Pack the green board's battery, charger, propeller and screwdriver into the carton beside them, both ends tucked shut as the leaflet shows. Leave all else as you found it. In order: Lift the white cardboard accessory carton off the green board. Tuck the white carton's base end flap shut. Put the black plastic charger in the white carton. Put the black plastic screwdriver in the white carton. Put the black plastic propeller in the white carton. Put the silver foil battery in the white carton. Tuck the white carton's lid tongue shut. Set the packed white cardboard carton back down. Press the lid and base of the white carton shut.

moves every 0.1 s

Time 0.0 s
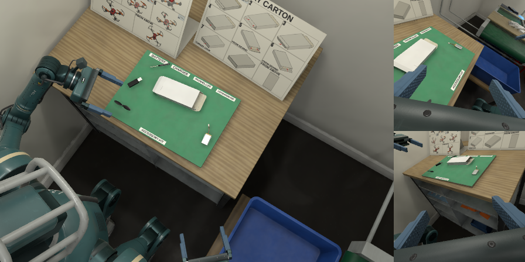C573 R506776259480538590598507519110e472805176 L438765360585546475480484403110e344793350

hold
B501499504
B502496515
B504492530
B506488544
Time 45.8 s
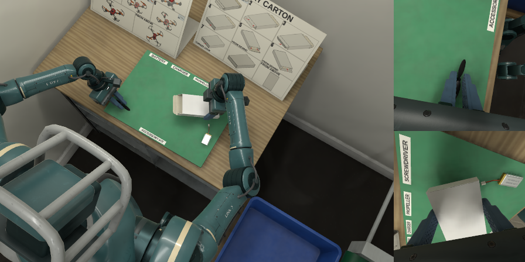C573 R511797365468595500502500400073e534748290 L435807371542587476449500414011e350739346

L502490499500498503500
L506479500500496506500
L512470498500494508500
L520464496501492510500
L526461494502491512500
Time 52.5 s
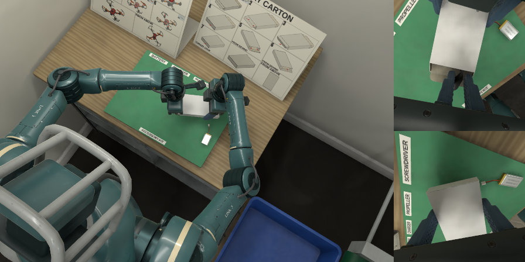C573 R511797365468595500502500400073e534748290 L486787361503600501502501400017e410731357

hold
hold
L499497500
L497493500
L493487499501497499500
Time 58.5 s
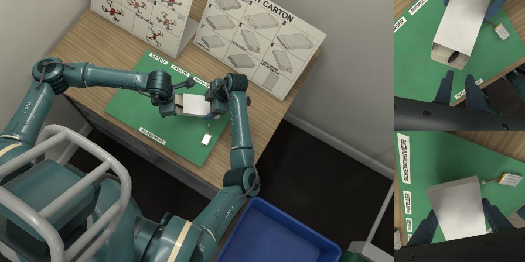C573 R511796365464593500502500400073e534748290 L481777359509600504510503401022e401725360

L498500521491526504500
L503502515492524503500
L506503510494520501500
L506503505496514501500
L505502503497509501500
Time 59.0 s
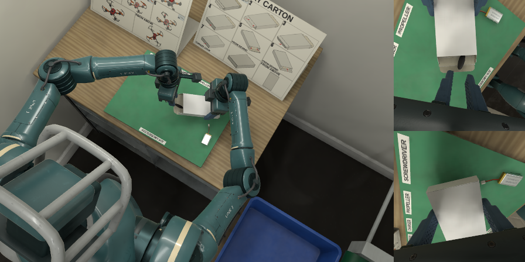C573 R511796365464593500502500400073e534748290 L483779365504599489475490404022e406724360

L503501501
hold
hold
L503507498500501500497
L505514497
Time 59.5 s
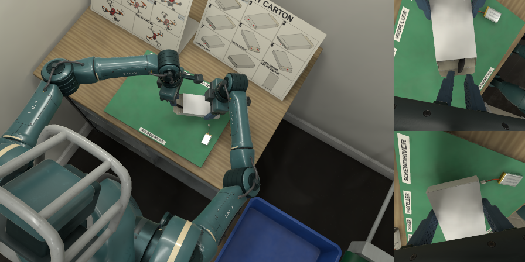C573 R511796365464593500502500400073e534748290 L485781365503599488472489405019e408724359

L506517496500501499500
L506515496500501499500
L504512497
L502509498
L501505499
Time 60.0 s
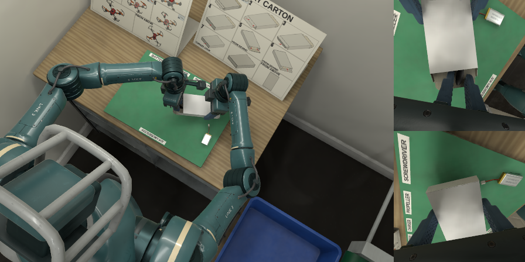C573 R511796365464593500502500400073e534748290 L487787363504599488471489405019e411727357

L500502500
hold
L500500500500500500491
hold
hold
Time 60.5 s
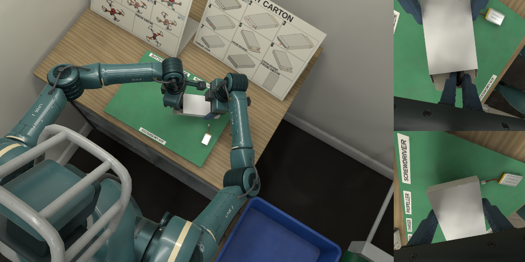C573 R511796365464593500502500400073e534748290 L487788363504599488471490405011e411728357

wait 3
L498499501501499500500
L496498502501498500500
L497498501502494500500
L499498499504489500500
L500499498505487500500
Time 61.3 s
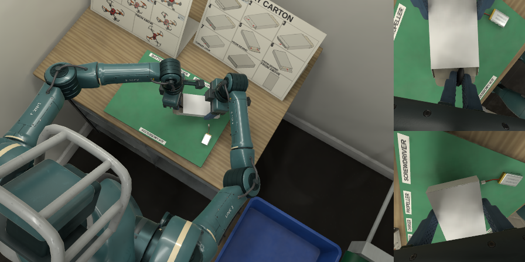C573 R511796365464593500502500400073e534748290 L486787363505600492480493402011e409727358

L500500498505486500500
L501501498504487500500
L502501498504489500500
L503501499502493500500
L503501499
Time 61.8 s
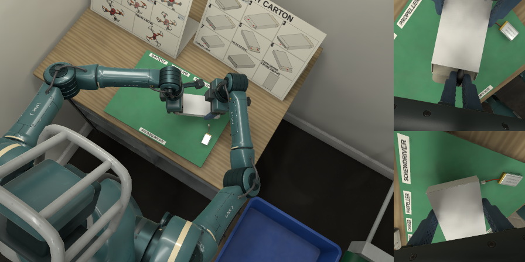C573 R511796365464593500502500400073e534748290 L487787362506600500501500400011e408727358

L504502500
L504502500500500500507
hold
hold
L500500500
hold
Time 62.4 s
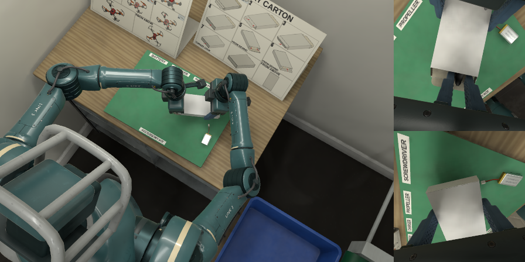C573 R511796365464593500502500400073e534748290 L488788362506600500501500400018e410728358

hold
L499497500
L497493500
L491486499502497500500
R500500500500500501500 L485481497503493499538
R501498500500500505500 L480478494504488498500
